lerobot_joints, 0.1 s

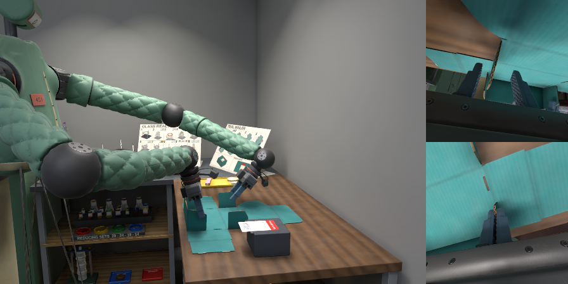R joints 64 39 -87 109 53 -79 70, 726 -96 66, 24 1 -97, 5 -100 0, 2. L joints 73 22 -96 55 112 -102 42, 843 145 53, -66 -11 -74, 15 -99 1, 49. Torso joints 766. Base. Camera 790 -1262 503, -2 99 -15, 100 1 -2
{"right_j1.pos": 64.1, "right_j2.pos": 39.0, "right_j3.pos": -87.1, "right_j4.pos": 109.1, "right_j5.pos": 52.7, "right_j6.pos": -78.7, "right_j7.pos": 69.9, "right_grip.pos": 2, "left_j1.pos": 73.1, "left_j2.pos": 21.8, "left_j3.pos": -95.8, "left_j4.pos": 55.0, "left_j5.pos": 112.1, "left_j6.pos": -102.1, "left_j7.pos": 41.9, "left_grip.pos": 45, "t1.pos": 765.5, "forward.pos": 0.0, "left.pos": 0.0, "turn_left.pos": 0.0}

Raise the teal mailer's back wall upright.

{"right_j1.pos": 64.1, "right_j2.pos": 38.9, "right_j3.pos": -87.1, "right_j4.pos": 108.6, "right_j5.pos": 53.6, "right_j6.pos": -78.7, "right_j7.pos": 69.5, "right_grip.pos": 0, "left_j1.pos": 73.2, "left_j2.pos": 21.9, "left_j3.pos": -95.8, "left_j4.pos": 55.2, "left_j5.pos": 111.9, "left_j6.pos": -101.8, "left_j7.pos": 42.0, "left_grip.pos": 45, "t1.pos": 765.3, "forward.pos": 0.0, "left.pos": 0.0, "turn_left.pos": 0.0}
